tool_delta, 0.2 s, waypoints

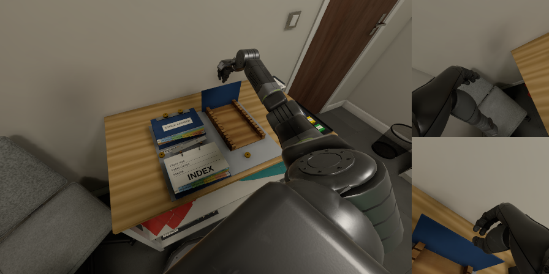R 87 464 774, -10 97 22, -39 -24 89, 7, tips 15 36 125, 24 58 126, 6 58 125, -10 40 66, -21 39 60. L -464 221 234, 0 100 0, 62 0 -79, 96, tips 15 12 123, 21 -106 124, 4 -106 125, -13 -107 122, -28 -104 102. Base. Head -38 50. Camera 662, 0 77 64, 100 0 0

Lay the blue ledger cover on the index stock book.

R500499499500500500499t500500500i500500500m500500500r500500499l500500500 L500500500 B500500500
